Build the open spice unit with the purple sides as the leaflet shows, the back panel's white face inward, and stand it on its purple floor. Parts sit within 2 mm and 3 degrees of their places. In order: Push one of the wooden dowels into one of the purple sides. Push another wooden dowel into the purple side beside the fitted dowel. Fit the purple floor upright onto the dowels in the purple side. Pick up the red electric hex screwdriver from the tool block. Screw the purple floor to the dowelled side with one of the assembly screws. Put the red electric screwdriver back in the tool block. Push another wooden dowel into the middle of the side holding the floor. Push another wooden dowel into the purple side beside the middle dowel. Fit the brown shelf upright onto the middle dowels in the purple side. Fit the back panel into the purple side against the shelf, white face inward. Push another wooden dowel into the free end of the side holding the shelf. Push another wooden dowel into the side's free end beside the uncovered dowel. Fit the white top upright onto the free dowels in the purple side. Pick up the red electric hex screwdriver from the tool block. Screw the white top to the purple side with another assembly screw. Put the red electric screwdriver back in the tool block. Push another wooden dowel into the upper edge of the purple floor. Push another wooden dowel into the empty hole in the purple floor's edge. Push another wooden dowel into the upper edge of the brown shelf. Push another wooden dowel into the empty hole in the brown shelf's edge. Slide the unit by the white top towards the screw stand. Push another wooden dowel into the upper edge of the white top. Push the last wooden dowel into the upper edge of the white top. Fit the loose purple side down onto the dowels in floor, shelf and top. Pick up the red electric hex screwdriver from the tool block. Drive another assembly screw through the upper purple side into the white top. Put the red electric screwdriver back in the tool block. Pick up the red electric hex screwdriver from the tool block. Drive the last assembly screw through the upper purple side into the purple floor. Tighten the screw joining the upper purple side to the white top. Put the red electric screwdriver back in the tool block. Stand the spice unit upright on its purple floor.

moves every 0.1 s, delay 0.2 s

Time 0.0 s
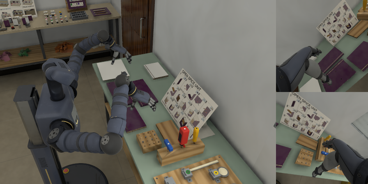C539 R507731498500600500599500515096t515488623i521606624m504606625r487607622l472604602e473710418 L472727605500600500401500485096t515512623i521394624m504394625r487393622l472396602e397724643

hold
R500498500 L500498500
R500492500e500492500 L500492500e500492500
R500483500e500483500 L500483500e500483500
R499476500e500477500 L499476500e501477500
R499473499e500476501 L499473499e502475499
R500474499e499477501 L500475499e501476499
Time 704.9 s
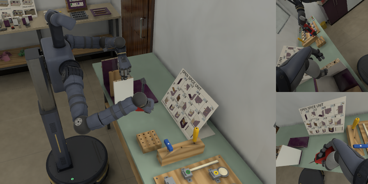C539 R506738514458565563590540518017t497531620i520546619m507581628r491587621l470573609e433730463 L474742587495600501463497593036t515479624i523428625m506428625r490460566l478461560e437727673

R519500495491512500500e515503507
R520498493490513500500e516501507
R521495490489514500500e516497506
R521492488489516501500e515492505
R519490486490516501500e514486503
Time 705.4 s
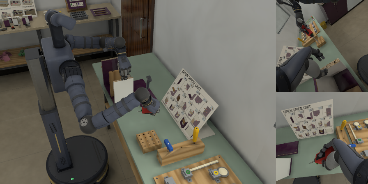C539 R517739511471575559591540494017t497531620i520546618m505581628r491587621l469573609e440732467 L474743587495600501463497593036t515479624i523428625m506428625r490460566l478461560e437727673

R516489486491514502500e512484502
R513490487493512502500e509485501
R509491490495510501500e505487500
R506493493496507501500e503490500
R504495495498504501500
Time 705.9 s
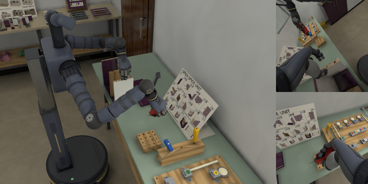C539 R527736505483583552585539466017t497531620i520546618m505581628r491587621l469573609e447725469 L474743587495600501463497593036t515479624i523428625m506428625r490460566l478461560e437727673

R502496497499502500500
R500498499499501500500
hold
hold
R507500495495506500500
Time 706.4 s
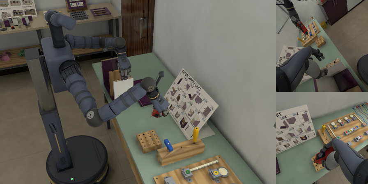C539 R530733501486586550581538456017t497531621i520546618m505581628r491587621l469573609e448722469 L474743587495600501463497593036t515479624i523428625m506428625r490460566l478461560e437727673

R515503489490511500500
R519503486488514500500
R520504488488514500500i500501501m500472491r499497501l505498500
R520503489488513500500
R519504489488513500500
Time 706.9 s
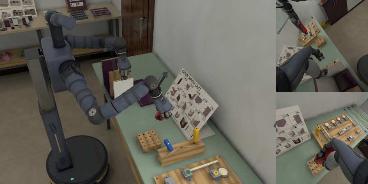C539 R535735497492591541574533441017t497531621i520546618m505581628r491587621l469573609e452720470 L474742587495600501463497593036t515479624i523428625m506428625r490460566l478461560e437727673

R519503489488513500500r500498500l505500500
R519503489488514500500
R519504489488514500500
R519505489488513500500l505501499
R520504488488513500500
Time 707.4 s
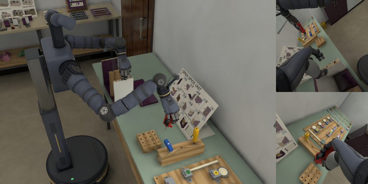C539 R545737491499597523559519421017t497531621i520546619m506581628r491587622l470574610e463724480 L474743587495600501463497593036t515479624i523428625m506428625r490460566l478461560e437727673

R520504488488513500500
R521505490488513500500l505499500
R522507492488513500500
R521509496491509500500
R519510501495504499500
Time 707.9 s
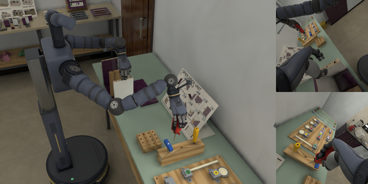C539 R558741483502600499535499406017t497531621i520546619m507581628r491588622l470575609e474723493 L474743587495600502463497593036t515479624i523428625m506428625r490460566l478461560e437727673

R516511504498502499500l504501500
R512510505
R507505504
hold
hold
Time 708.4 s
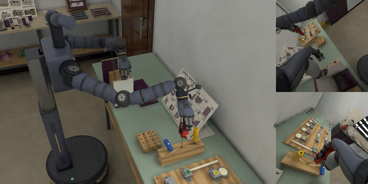C539 R568747483502600491526490404017t497531621i520546619m507581628r491588622l470575610e481721505 L474743587495600501463497593036t515479624i523428625m506428625r490460566l478461560e437727673

hold
hold
hold
hold
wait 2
R496500500
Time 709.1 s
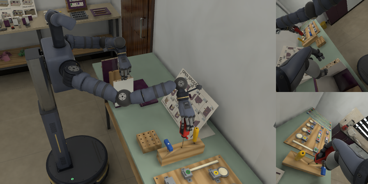C539 R568747483503600491526490404017t497531621i520546619m507581628r491588622l470575610e482721506 L474743587495600501463497593036t515479624i523428625m506428625r490460566l478461560e437727673

R494501500
hold
R498499500
hold
R499499501
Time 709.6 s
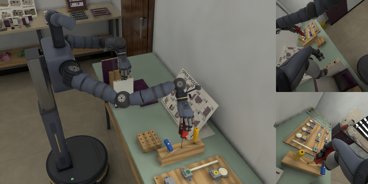C539 R567748483503600491526490404017t497531621i520546619m507581628r491588622l470575610e481722504 L474743587495600501463497593036t515479624i523428625m506428625r490460566l478461560e437727673

hold
R499499500
R499499500
R499500500
R499500501
R499501501
R499501501
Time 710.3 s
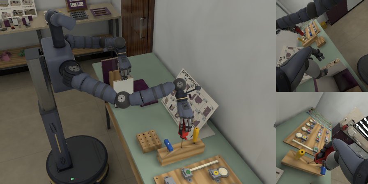C539 R567749483503600491526490404017t497531621i520546619m507581628r491588622l470575610e481723504 L474743587495600501463497593036t515479624i523428625m506428625r490460566l478461560e437727673

R499502500
R499502500
R499503500
R500502501
R500501501
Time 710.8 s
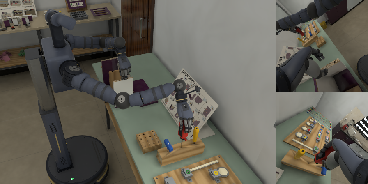C539 R567751483503600491526490404017t497531621i520546619m507581628r491588622l470575610e480724504 L474743587495600501463497593036t515479624i523428625m506428625r490460566l478461560e437727673

hold
hold
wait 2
R500503501499500502500
R502508501
R504511502499500502500
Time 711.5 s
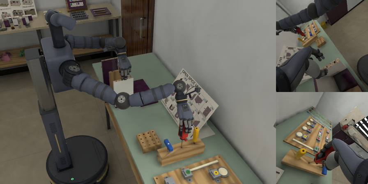C539 R567752483503600491526490404017t497531621i520546619m507581628r491588622l470575610e480724504 L474743587495600501463497593036t515479624i523428625m506428625r490460566l478461560e437727673

R503510502499500502500
R501505502
hold
R499498500
hold
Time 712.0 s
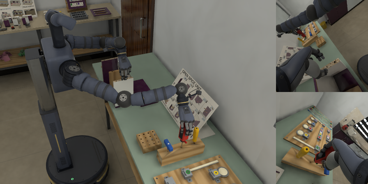C539 R569757483499599489526490404017t497531621i520546619m507581628r491588622l470575610e482725508 L474743587495600501463497593036t515479624i523428625m506428625r490460566l478461560e437727673

hold
R500507501
R499516500
R499520500
R499518500
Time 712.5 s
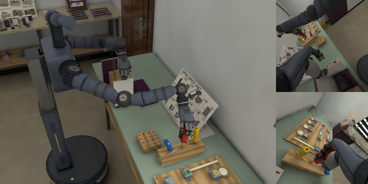C539 R569758483499599489526490404017t497531621i520546619m507581628r491588622l470575610e482725508 L474743587495600501463497593036t515479624i523428625m506428625r490460566l478461560e437727673

R499510501
hold
hold
R500500500 L500500500
R500501500t505520494m499479494r500498500l503500500
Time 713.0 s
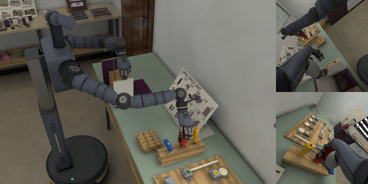C539 R568765483499599489526490404017t497531621i520546619m507581628r491588622l470575610e481728508 L474742587495600501463497593036t515479624i523428625m506428625r490460566l478461560e437727673

Rt501507499m500493499r500499500l501500500
Rt500499500m500501500r500501500l500501500
Rt500498500i500502500m500502500r500502500l500503500
Rt500497500i500504501m500503500r500504500l500503500
Rt500496500i500505501m500503500r500504500l500503500
Rt508486502i501527505m499508498r499510500l502514499
Rt512478503i501542505m498513497r497515499l504522495
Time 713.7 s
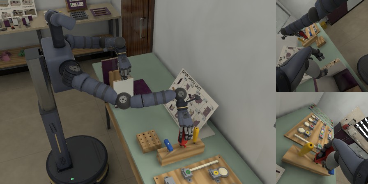C539 R568766483499599489526490404022t497529621i520547619m507584628r491590622l469577610e481728508 L474743587495600501463497593036t515479624i523428625m506428625r490460566l478461560e437727673

Rt514481503i500547502m498509498r497515499l504519494
Rt510489501i499540497m498504498r496513498l504514493
Rt506496501i498526495r496508498l506511493
Rt504499500i499511496m499497499r498502500
R500497500i500488503m500495500r501496501
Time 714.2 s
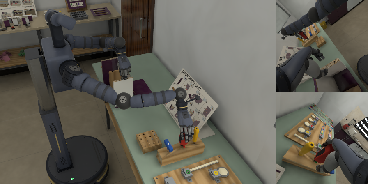C539 R568766484499599489526490404075t511507624i521598624m505596626r488610621l471597606e481729508 L474743587495600501463497593036t515479624i523428625m506428625r490460566l478461560e437727673

R500487501i501481505m500493501r502494502l502505497
R500476501i501483504r501493501l501501499
R500471500i500491501m500497500r500493501l500497502
R499471500r500493500l500493504
R499472500i500499500r500493500l499493504
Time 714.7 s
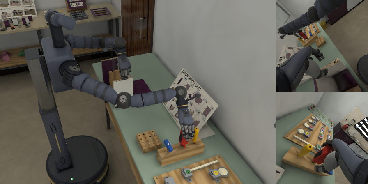C539 R568761483499599489526490404069t515506624i521592625m504589626r488608621l475605602e482726508 L474743587495600501463497593036t515479624i523428625m506428625r490460566l478461560e437727673

R500473500r500494500l498492504
R500483500r500494500l498493503
Rr500494500l499495502
Rr500493500
R500500500r500494500
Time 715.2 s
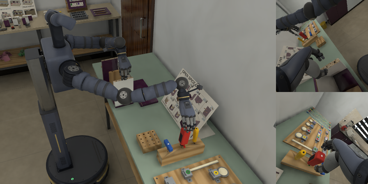C539 R568747483499599489526490404068t515506624i521589625m504588625r488597622l473594608e483720509 L474743587495600501463497593036t515479624i523428625m506428625r490460566l478461560e437727673

hold
hold
Re500497498
R500495500e500491498 L500495500e500494501
R500486500e500485499 L500487500e500486501
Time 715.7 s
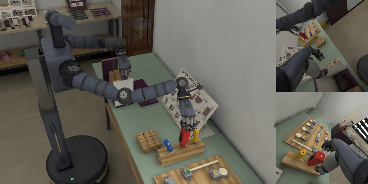C539 R568747483499599489526490404068t515506624i521589625m504588625r488590622l473591608e483720509 L474743587495600501463497593036t515479624i523428625m506428625r490460566l478461560e437727673

R499479500501500500500e500480500 L500479500e500481500
R499478500e500479500 L499478500e500479500
R499482500e500482500 L499482500e499482501
R500491501e500490500 L500491501e499490501
hold
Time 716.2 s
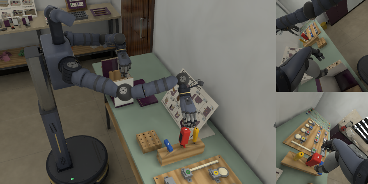C539 R568739483499599490526491404068t515506624i521589625m504588625r488589622l473591608e483712508 L474735587495600501463497593036t515479624i523428625m506428625r490460566l478461560e438719673

hold
R500499500 L500499500
hold
Rl500499500
Rt500499501i500501501m500498500r500499500
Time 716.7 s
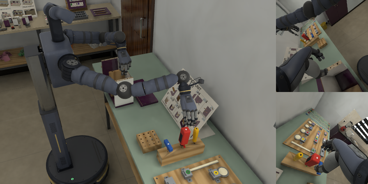C539 R569737484499599490526491404068t515506624i521589625m504588625r488589622l473591608e483709508 L474733587495600501463497593036t515479624i523428625m506428625r490460566l478461560e437717674

Rt500494501i498506501m500484494r500489498l500497501
Rt500488500i496512500m501466479r500467487l502479502
Rt500485498i495514498m502462461r502454463l506453487
Rt500488498i496510498m502473461r502464450l507451461
Rr502484460l505472453
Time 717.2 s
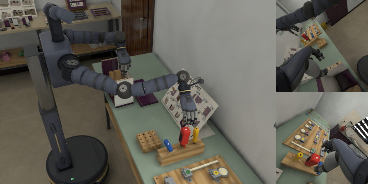C539 R568737484499599490526491404068t515502625i520593626m504578622r488582620l473589609e483709508 L474733587495600501463497593036t515479624i523428625m506428625r490460566l478461560e437717674

Rl501494467
Rm500499494l499503488
Rt500502501i500499501m500500495r500500498l500502494
R500498502500494500500t500510502i500491502
R500496504500487500500t500512501i500488501
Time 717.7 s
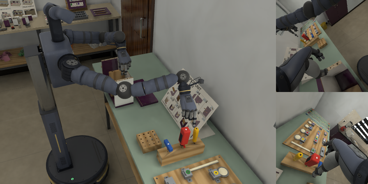C539 R568737484499599490526491404072t515488623i515605624m506543578r490540567l479538563e483709508 L474733587495600501463497593036t515479624i523428625m506428625r490460566l478461560e437717674

R500495504500482500500t500513501i499488501
R500494505500481500500i500494499
R500494505500481500500i500492499
R501495506500481500500t500503498i500491499
R501495506500481500500t500508499i500489500
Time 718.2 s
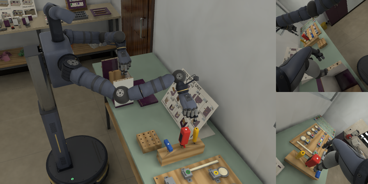C539 R569735485501599490548490413049t515503626i515590626m506544575r490540566l479539559e479713501 L474733587495600501463497593036t515479624i523428625m506428625r490460566l478461560e437717674

R500495505500482500500t500510500i500488500
R500494505500482500500t500511500i500488500
R500494505501481500500t500511500i500488500
R501495505501481500500t500509500i500489500
R501495506500481500500t500509500i500495500
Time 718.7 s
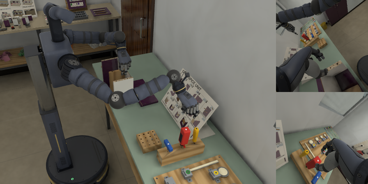C539 R569732488505599490575490435031t515513625i515574625m506544575r490540566l479539559e474714493 L474733587495600501463497593036t515479624i523428625m506428625r490460566l478461560e437717674

R501495506500482500500t500510500i500496500
R500494505500482500500t501503499i501494499
R500494505500481500500t500501500i500499500
R500494505501481500500t500502499i500498499e495495493
R501495505501482500500t501516496i502487495m500500498r500501498l500500499
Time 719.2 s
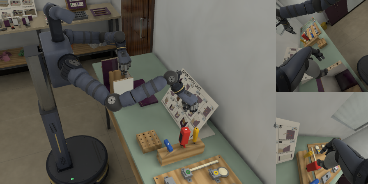C539 R570730491507599492593491464011t515527624i515563625m506544574r490540566l479539559e470714488 L474733587495600501463497593036t515479624i523428625m506428625r490460566l478461560e437717674

R501495505500482499500t500504500i500501500m500500499r500501500l501500500
R500496505500481500500t501507499i501494499r500500499
R498498504500481500500t499493502i498509503m500500501r500500501l500500501
R496500505500481500500t500497501
R493503504500482500500
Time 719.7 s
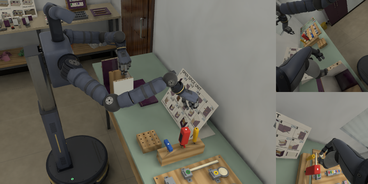C539 R570727494509599496600491499002t515534623i516558624m506544573r490540566l479539559e469712486 L474733587495600501463497593036t515479624i523428625m506428625r490460566l478461560e437717674

R490507503500482501500
R487512502500481501500
R483517501500481501500
R479521501500481501500
R476525500499482502500
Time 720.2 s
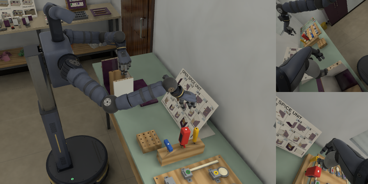C539 R566730496510600499594491533008t515530624i515563625m506544574r490540566l478539560e466713483 L474733587495600501463497593036t515479624i523428625m506428625r490460566l478461560e437717674

R473528500499482502500
R472529500500481502500
R472529500500481502500
R473530500499481501500e483496487
R473530500499481501500e484493488
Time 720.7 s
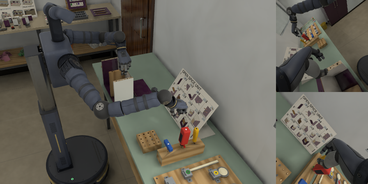C539 R553744496507600500577494563008t515530624i515563625m506544574r490540566l478539560e456715475 L474733587495600501463497593036t515479624i523428625m506428625r490460566l478461560e437717674

R472530499500482502500
R472530500500482502500
R472529500499481502500
R472529500499481502500
R473530500499481502500
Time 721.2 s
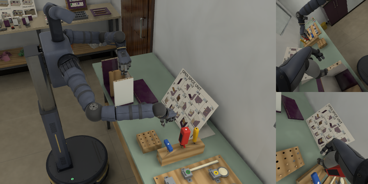C539 R538760496505600501551497586008t515530624i515563625m506544574r490540566l478539560e448712469 L474733587495600501463497593036t515479624i523428625m506428625r490460566l478461560e437717674

R473530500499481502500
R472530500500482502500
R472530500500482502500
R478530500499485501500
R486529500499490501500
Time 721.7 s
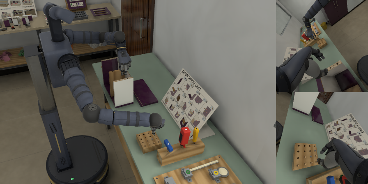C539 R523776495501600501518499598008t515530624i515563625m506544574r490540566l478539560e445713467 L474733587495600501463497593036t515479624i523428625m506428625r490460566l478461560e437717674

R493521500500495501500
R497509500 L500500500
hold
hold
hold
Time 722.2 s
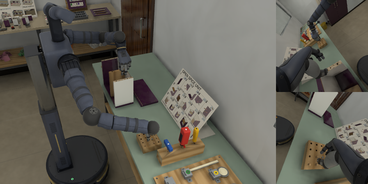C539 R516788495500600500502500600008t515530624i515563625m506544574r490540566l478539560e444719468 L474733587495600501463497593036t515479624i523428625m506428625r490460566l478461560e437717674

hold
hold
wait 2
R500506501499500499500 L493500522500493500500
R500512502 L486500544500487500500
R499513503 L483501555500484499500
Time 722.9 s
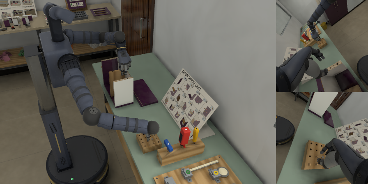C539 R516788495500600500502500600008t515530624i515563625m506544574r490540566l478539560e444719468 L474733587495600501463497593036t515479624i523428625m506428625r490460566l478461560e437717674

R500510502 L483501555500484499500
R500507501 L483500553500484500500
R500503499t500504500i501496500 L483501551501484500500
Ri501495500 L484501550501484500500
Rt500504500i501495500 L484500552501484500500
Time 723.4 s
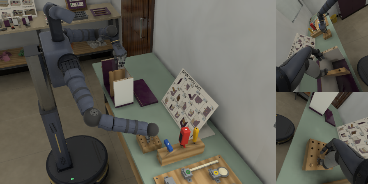C539 R516794496500600499502501600008t515530624i515563625m506544574r490540566l478539560e445723470 L466733613496600500439498579036t515479624i523428625m506428625r490460566l478461560e422720696

Rt499504500i500494500 L484500553501484500500
Ri500495500 L484501552500484500500
Rt500504500i501494500 L484501551500484500500
Rt500501500i500497499 L484500551501484500500
Rm500500499r500500499l501500499 L484500552501484500500
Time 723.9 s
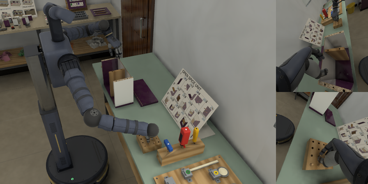C539 R516794496501600500502500600000t515536624i516556626m506544574r490540566l478539560e445723469 L457733641497600499418498557036t515479624i523428625m506428625r490460566l478461560e398720714

R500499500i500499499 L484501552501484500500
R500494500t501501499 L484501552501484500500
R500486500m500500499r500500499l500500499 L484500552500484499500
R499476501 L483500552500484499500
R498468504 L483500551501484500500
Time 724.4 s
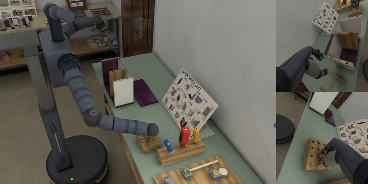C539 R516794496500600500502500600000t515535625i516555626m506544573r490540565l479539559e445722469 L449734666498600500406498533036t515479624i523428625m506428625r490460566l478461560e368716724

R494467517499500501500 L484500551501484500500
R490470532 L484501552500484500500
R487473542499499502500 L484501553500484499500
R486474546499499502500 L485501549501485499500
R485476546499499502500 L490500530501491500500
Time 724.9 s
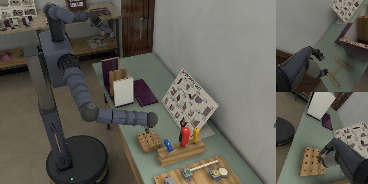C539 R514778503500600498502502600000t515535624i516555626m506544573r490540565l479539558e443708465 L439734696499600499400499500036t515479624i523428625m506428625r490460566l478461560e341703722

R486477545499499502500 L497500510
R487476544499500501500 L501500501500499500500
R487476544499500501500e505530505
R486476545499499502500e510539510 L500500499
R486476547499499502500e517539516
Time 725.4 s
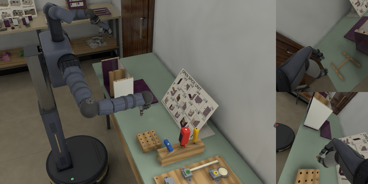C539 R506765527497600495500505600000t515535624i516555626m506544573r490540565l479539558e444704465 L434734710500600500401500486036t515479624i523428625m506428625r490460566l478461560e332696719

R486476546498499502500t500501500
R486476546
R486476545499500502500
R485476545499500502500t500502500
R486475545499499502500
